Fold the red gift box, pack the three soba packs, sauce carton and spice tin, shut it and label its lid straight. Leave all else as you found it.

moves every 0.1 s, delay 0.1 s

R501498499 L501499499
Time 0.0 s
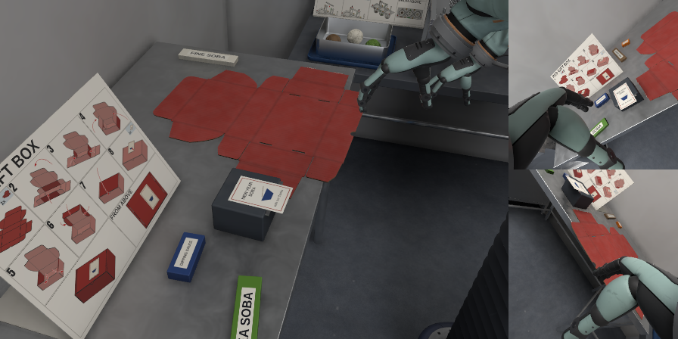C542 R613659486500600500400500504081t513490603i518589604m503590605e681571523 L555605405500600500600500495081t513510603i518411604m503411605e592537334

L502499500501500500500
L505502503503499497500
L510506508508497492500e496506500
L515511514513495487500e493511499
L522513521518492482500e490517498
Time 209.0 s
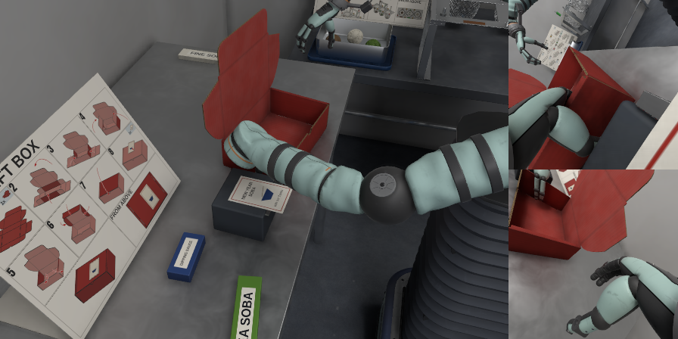C542 R542653544500600501404500472065t513500604i518578605m503578605e635612568 L504683453485597517454508412027t513481604i518441605m504441605e552631380

Lt500496500i500504500m500504500
Lt500497500i500504500m500504500
Lt500497500i500504500m500504500
Lt500497500i500505500m500504500
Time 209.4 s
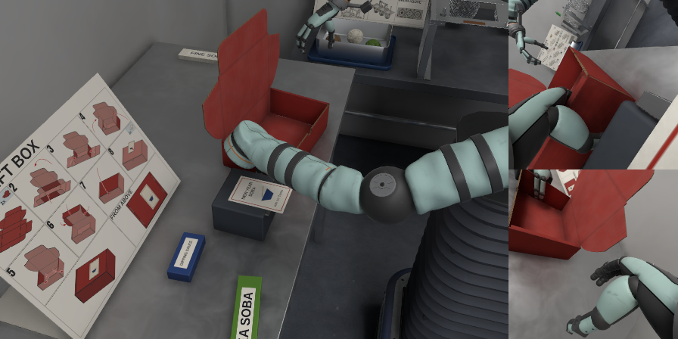C542 R542653544500600501404500472065t513500604i518578605m503578605e635612568 L504683453485597517454508412018t513476604i518446605m504446605e552631380

Lt500496500i500505500m500505500
Lt500496500i500505500m500505500
Lt500496500i500505500m500505500
Lt500496500i500505500m500501500
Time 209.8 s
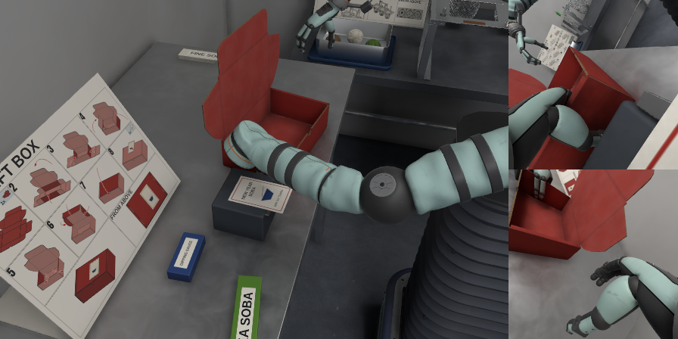C542 R542653544500600501404500472065t513500604i518578605m503578605e635612568 L504683453485597517454508412009t513473604i518451606m504451605e552631380

Lt500497499i500502499m500501499
Lt501490496i500505497m500502498
Lt501485494i499509495m500505497
Lm500505498
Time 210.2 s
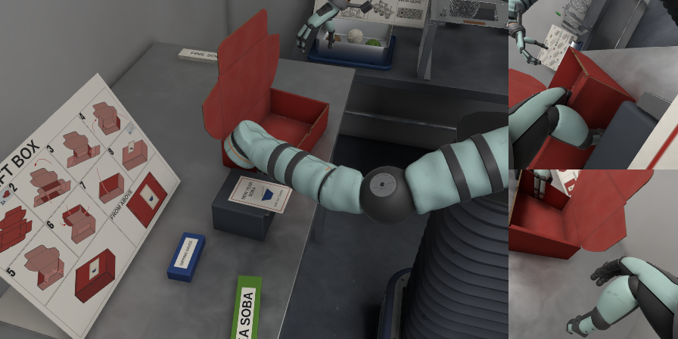C542 R542653544500600501404500472065t513500604i518578605m503578605e635612568 L504683453485597517454508412005t513471604i518453605m504452605e552631380

hold
hold
hold
L505498502500497500500
L509498505500495500500
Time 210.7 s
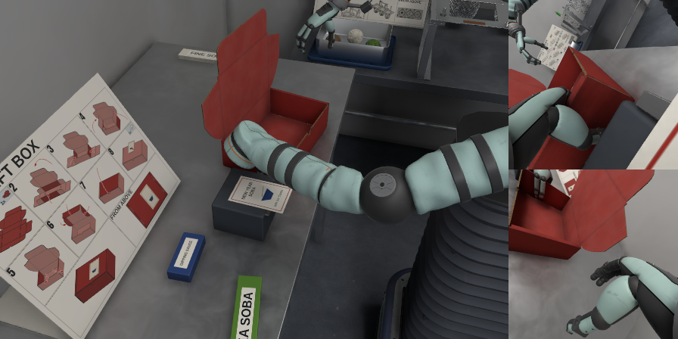C542 R542653544500600501404500472065t513500604i518578605m503578605e635612568 L504683453485597517454508411005t513470604i517453605m503452605e553631379

L511498505500494500500e501500492
L512498505500494500500
L511498506501494500500
L511498507501493500500
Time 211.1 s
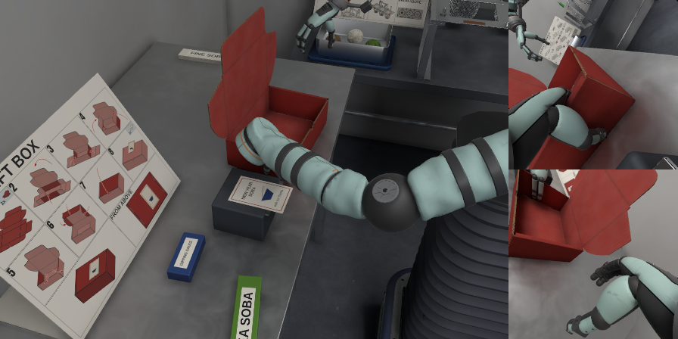C542 R542653544500600501404500472065t513500604i518578605m503578605e635612568 L508682456484597515463508408005t513470604i517453605m503452605e553632375

L511498507500493500500
L511499506500494500500
L507498503
L503498501
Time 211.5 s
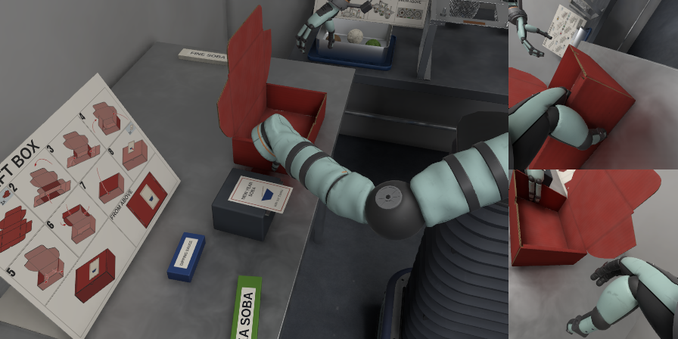C542 R542653544500600501404500472065t513500604i518578605m503578605e635612567 L512683459482597514472508404005t513470604i517453605m503452605e554632373

L501501499
L501504499
L501505499
L501508498
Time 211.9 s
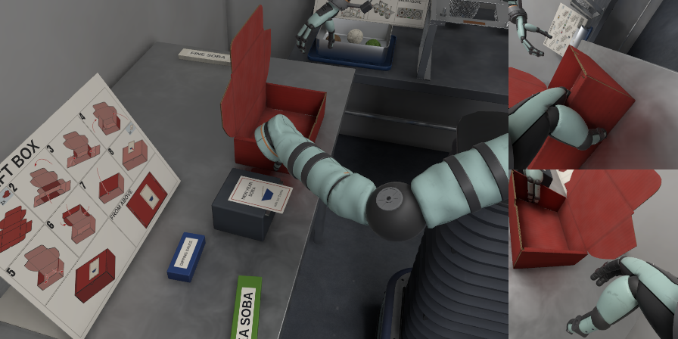C542 R542653544500600501404500472065t513500604i518578605m503578605e635612567 L513683459482597514472509404004t512470604i517454604m503453605e554633373

L500510498
L500510498
L500509498
hold
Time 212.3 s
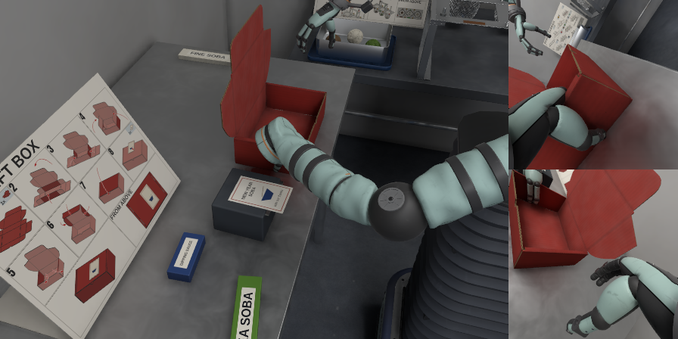C542 R542652544500600501404500472065t513500604i518578605m503578605e635612567 L513684459482597514472509404004t511470603i517454604m503453605e555634374

hold
hold
hold
L500508498501500501500t503489497i500507498m500503499
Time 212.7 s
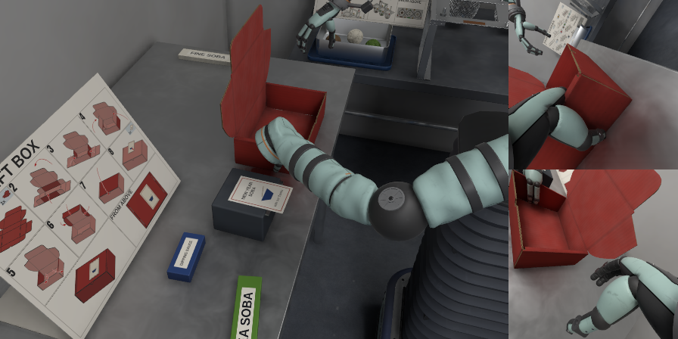C542 R542653544500600501404500472065t513500604i518578605m503578605e635612567 L513685459482597514472509404004t511470603i517454604m503453605e555634374

L500509498502500502500t502492498i500505499
L500509497502500503500t502494498i500504499m500502499
L500509497501500503500t502494499i500503499
L500509497501500503500t502495499i500502499m500501500
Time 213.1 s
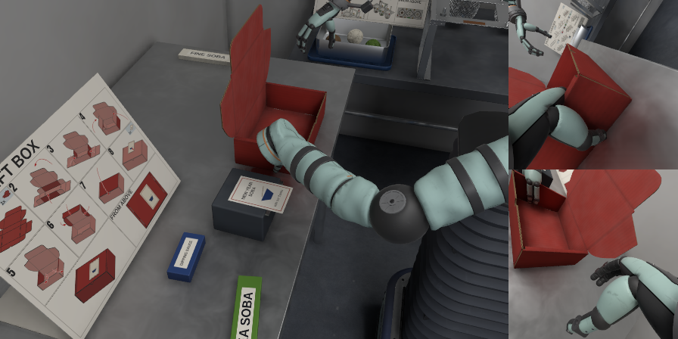C542 R542653544500600501404500472065t513500604i518578605m503578605e635612567 L513685459480597516472510404005t512471604i517454605m503453605e555635373

L500510496502500504500t501495499
Lt501496499
Li500501500
hold
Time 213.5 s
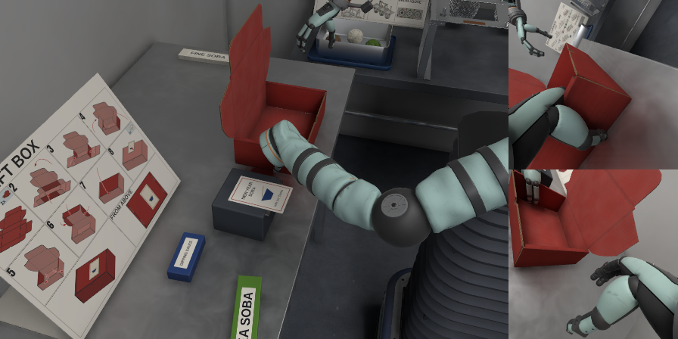C542 R542653544500600501404500472065t513500604i518578605m503578605e635612567 L513685459478596517473510404006t512472604i518454604m503452605e556635372

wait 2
L500507497t501498500m500501500
L500504497t500499500i500500499m500501500
L500501497501500502500t500501500i500499500m500499500
L501498497t500502500i500498500m500498500
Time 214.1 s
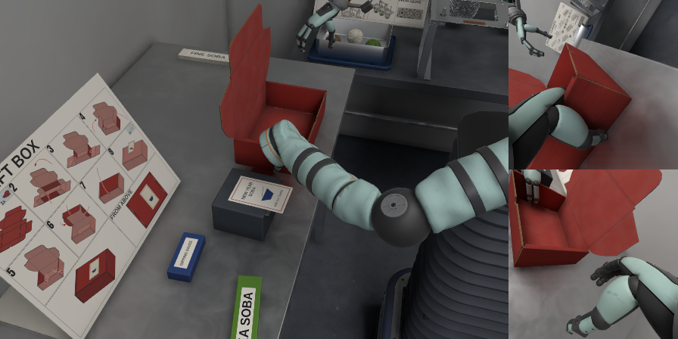C542 R542653544500600501404500472065t513500604i518578605m503578605e635612567 L513684459478596517473510404007t512472604i518453604m503452605e556635371

L501496498t500503500i500498500m500497500
L501491498500500501500t500503500i500497500m500497500
L501475499498500498500t500508500i500490501m500490500
L500461500496500495500t500513500i500485501m500486500
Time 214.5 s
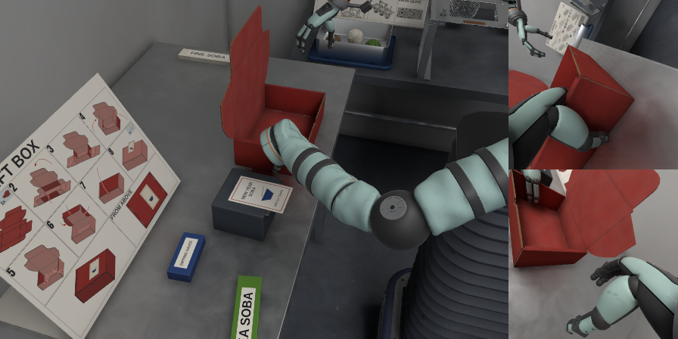C542 R542653544500600501404500471065t513500604i518578605m503578605e635612567 L513682458478596516473509404014t512476604i518450605m503449605e554632370

L500454501495498493500t501510500i500487501m500487500
L500454501495495491500i500492500
L500460501497491491500
L499469500498488491500
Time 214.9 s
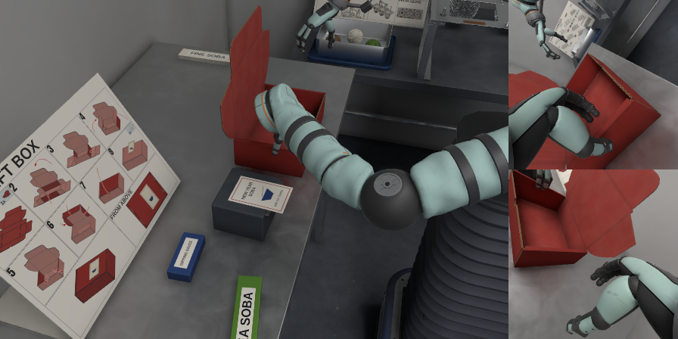C542 R542653544500600501404500472065t513500604i518578605m503578605e635612567 L512663459488599508479506402039t513487605i518435606m503434605e549620371

L500482499499491494500
hold
hold
L500499499
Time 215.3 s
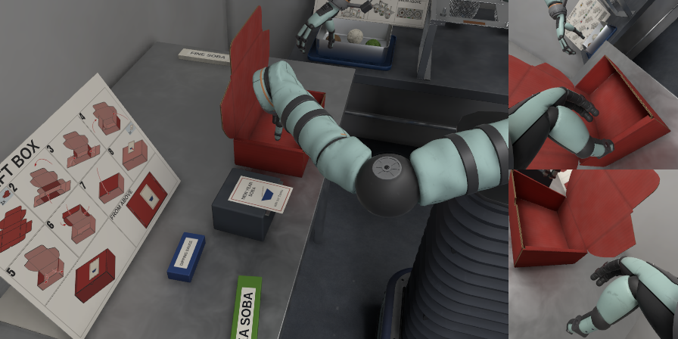C542 R542653544500600501404500472065t513500604i518578605m503578605e635612568 L512657459494600506490505401040t513487605i518435605m503434605e548617371

hold
Le502511505
Le507524509
Le510531514
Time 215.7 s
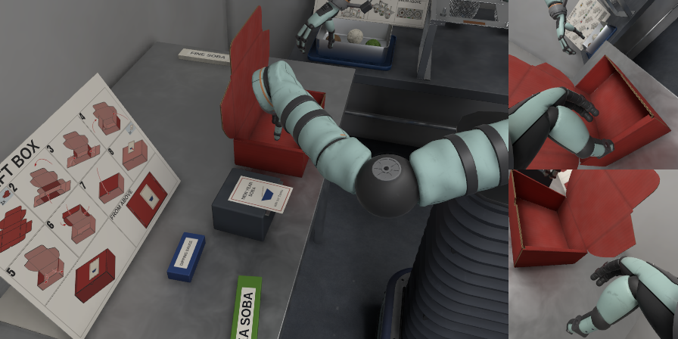C542 R542653544500600501404500472065t513500604i518578605m503578605e635612568 L512656459494600506490505401040t513487605i518435605m503434605e549622372

Le511531517
Le512530520
Le513527522
Le511521520
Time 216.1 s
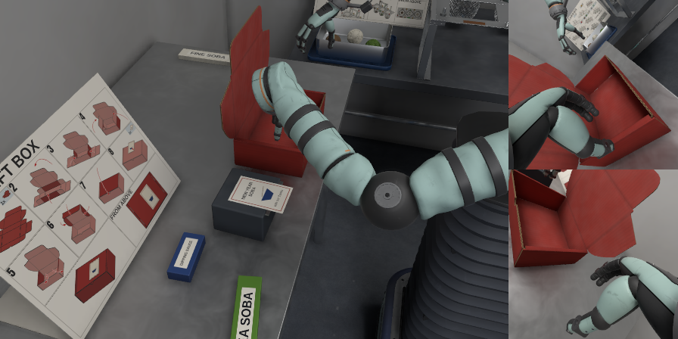C542 R542653544500600501404500472065t513500604i518578605m503578605e635612568 L512657459494600506490506401040t513487605i518435605m503434605e554635380

hold
hold
hold
hold
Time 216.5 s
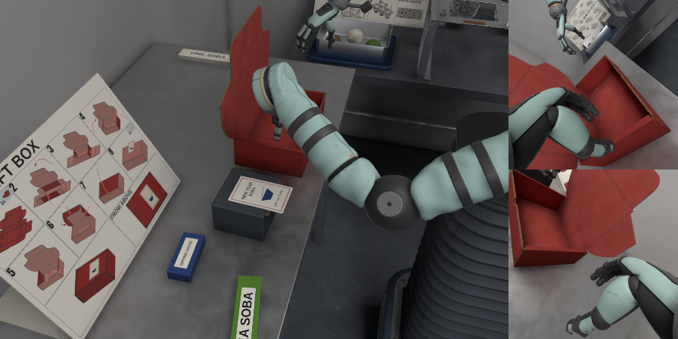C542 R542653544500600501404500472065t513500604i518578605m503578605e635612568 L512657459494600506490505401040t513487605i518435605m503434605e556637382

L498499483500492500500t500503500i500496500m500497500
L495500467500485499500t500509500i500491500m500491500
L495500460500482499500t500512500i500488500m500488500e510510470
R501498498500500500500 L495500460500481499500
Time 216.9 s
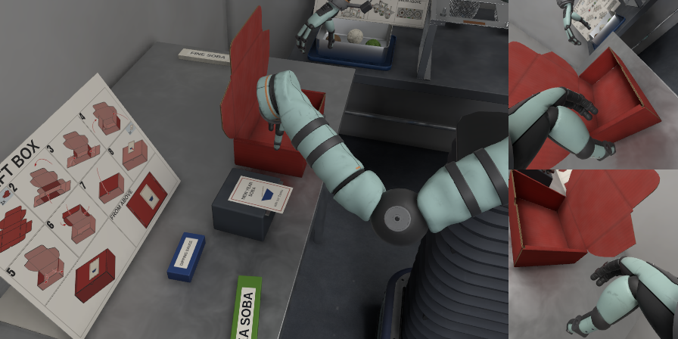C542 R542653544500600501404500471065t513500604i518578605m503578605e635612568 L510657448494600505508505400056t513495605i518426606m503426606e559640372

L494501461500481499500
L494501461500482499500
L494501462500482499500
L494500462500482498500
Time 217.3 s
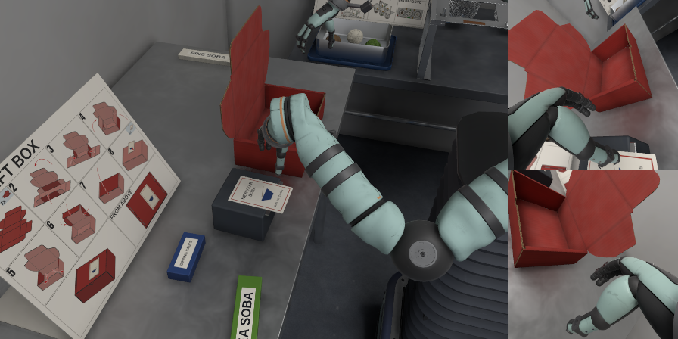C542 R542653544500600500404500471065t513500604i518578605m503578605e635612568 L507658431494600503536505407065t513500605i518422606m503422605e564642359

L494500461500482498500e512503479
L494500461500482499500
L494500462500481499500
L494500462499481499500
